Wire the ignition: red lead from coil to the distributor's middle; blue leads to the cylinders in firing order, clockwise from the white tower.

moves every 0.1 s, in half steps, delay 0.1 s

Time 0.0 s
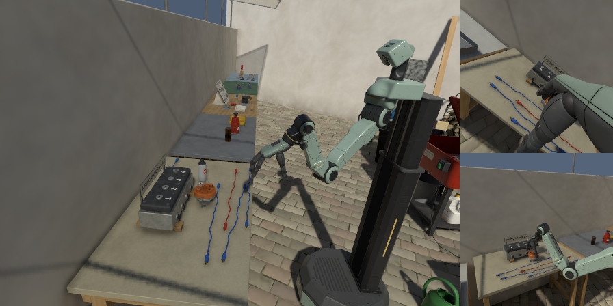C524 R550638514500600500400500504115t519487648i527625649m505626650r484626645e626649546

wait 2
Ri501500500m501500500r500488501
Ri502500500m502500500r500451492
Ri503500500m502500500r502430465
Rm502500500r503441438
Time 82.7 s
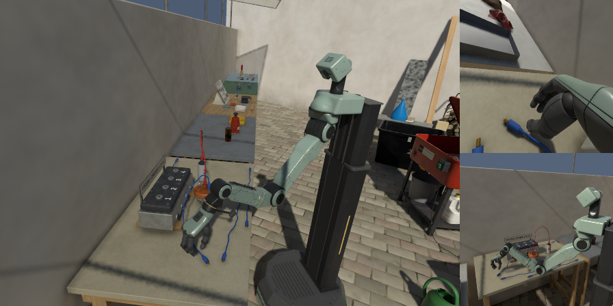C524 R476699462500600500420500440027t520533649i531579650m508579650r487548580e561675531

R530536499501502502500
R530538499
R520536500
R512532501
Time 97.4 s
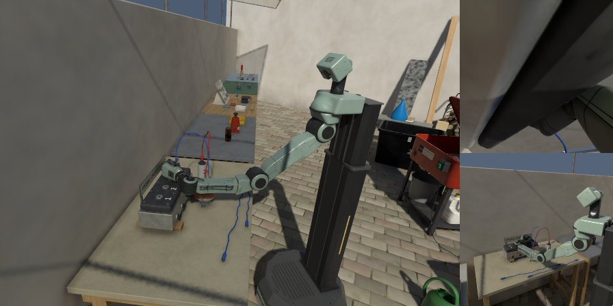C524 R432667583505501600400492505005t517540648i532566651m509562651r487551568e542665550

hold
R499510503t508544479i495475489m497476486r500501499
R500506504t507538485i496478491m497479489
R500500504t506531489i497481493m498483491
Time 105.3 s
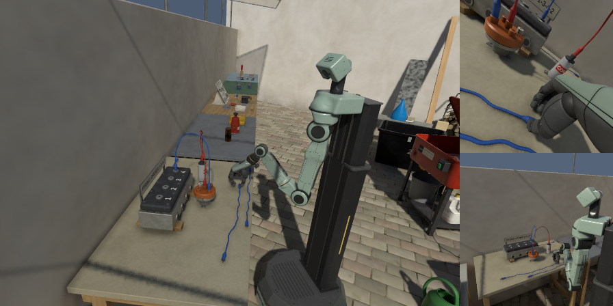C524 R522707611500600500402500520026t519534649i531579650m508579650r487548579e611705579

R500496500
hold
hold
R493488508
R487474515
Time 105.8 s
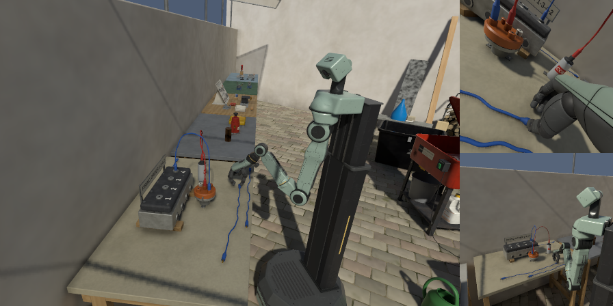C524 R522707611500600500402500520026t519534649i531579650m508579650r487548579e611705579

R483470519
R483472517
R486476513
R492482511
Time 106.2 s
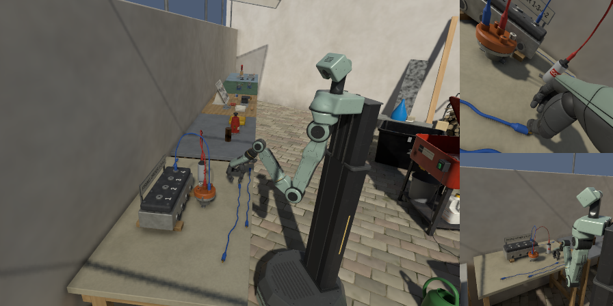C524 R519701614500600500402500520026t519534649i531579650m508579650r487548579e603704583

R496490506
hold
hold
hold
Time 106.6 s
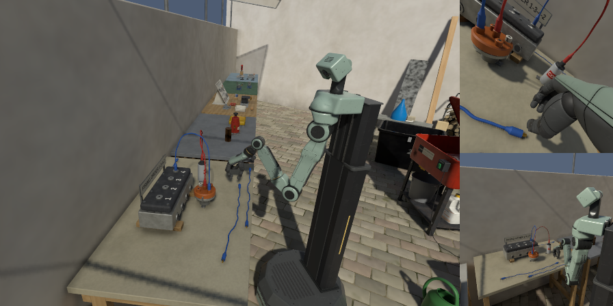C524 R518699616500600500402500520026t519534649i531579650m508579650r487548579e600703585

hold
R511512490500492500500
R523524483501484502500
R530532479503478501500
R530536479502478499500
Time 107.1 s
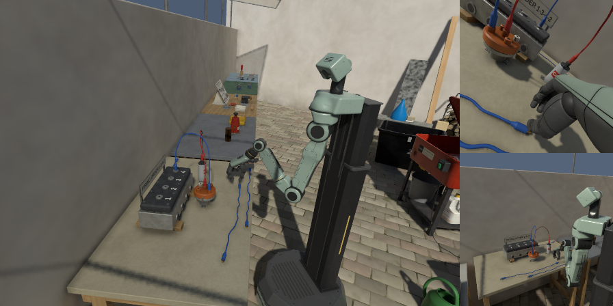C524 R521702613500600500401500512026t519534649i531579650m508579650r487548579e604704583

R520536486500484500500
R512534492500490500500
R505526496
R502518499
